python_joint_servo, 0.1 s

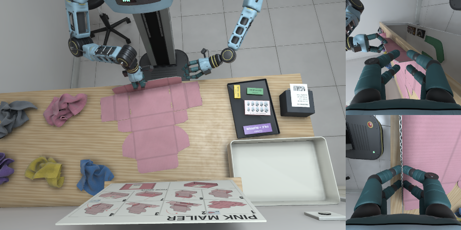R joints 33 21 -55 114 35 -108 57, 389 -48 861, 12 2 -99, 99 11 12, 0, tips 18 -9 129, 19 4 127, -19 4 127, -19 -9 129. L joints -4 76 -37 109 146 -45 -113, 341 190 856, 12 -91 -41, -2 41 -91, 12, tips 19 14 131, 19 -15 131, -19 -15 131, -19 15 131. Torso joints 711. Base. Camera 830 186 1793, -27 -7 -96, 3 100 -9
right.servo_j([0.573, 0.361, -0.966, 1.984, 0.617, -1.883, 0.998])
right.gripper.move(0.000)
right.move_thumb(0.018, -0.009, 0.129)
right.move_index(0.019, 0.004, 0.127)
right.move_middle(-0.019, 0.004, 0.127)
right.move_ring(-0.019, -0.009, 0.129)
left.servo_j([-0.067, 1.334, -0.638, 1.898, 2.551, -0.790, -1.978])
left.gripper.move(0.012)
left.move_thumb(0.019, 0.014, 0.131)
left.move_index(0.019, -0.015, 0.131)
left.move_middle(-0.019, -0.015, 0.131)
left.move_ring(-0.019, 0.015, 0.131)
torso.move(0.711)
base.move(0.000, 0.000, 0.000)

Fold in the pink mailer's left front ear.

right.servo_j([0.569, 0.364, -0.970, 1.971, 0.611, -1.870, 0.994])
right.move_thumb(0.018, 0.010, 0.119)
right.move_index(0.019, -0.024, 0.105)
right.move_middle(-0.019, -0.024, 0.105)
right.move_ring(-0.019, 0.022, 0.110)
left.servo_j([-0.103, 1.253, -0.669, 1.933, 2.530, -0.681, -2.143])
left.gripper.move(0.013)
left.move_index(0.019, -0.014, 0.131)
left.move_middle(-0.019, -0.015, 0.132)
